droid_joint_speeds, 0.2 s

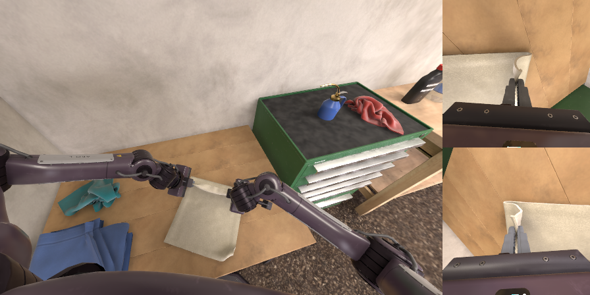R joints 33 23 -62 102 -62 -69 40, 445 -2 864, 44 8 -89, -90 9 -44, 4. L joints 76 61 -111 112 -32 -26 29, 469 194 863, 41 -21 -89, 90 -8 43, 4. Torso joints 800. Base. Head 9 49. Camera 132 14 1508, 65 10 -75, 15 -99 0

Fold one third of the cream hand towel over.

[0.41, 0.31, -1.19, 0.23, 1.29, -0.08, -0.18, 1.00, -0.32, 0.22, -0.36, 0.18, 1.07, -0.33, -0.72, 1.00, 0.006, 0.000, 0.000, 0.00, 0.00, 0.00]
